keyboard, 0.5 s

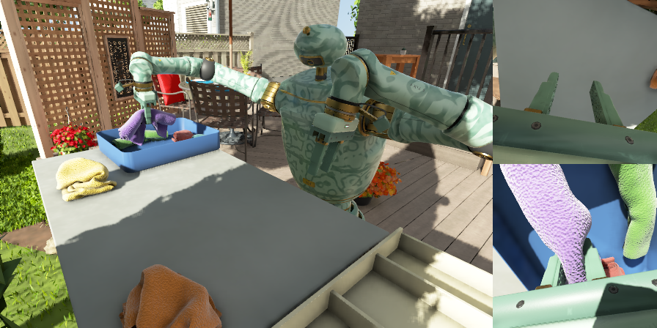R -392 282 1105, -8 99 13, -60 -15 79, 22. L 167 255 581, -22 98 0, -70 -16 -69, 45. Base. Camera 1232, 0 39 92, 100 -1 0

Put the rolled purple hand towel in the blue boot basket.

R> a26 f39 w15 i1 q2 j1 x2
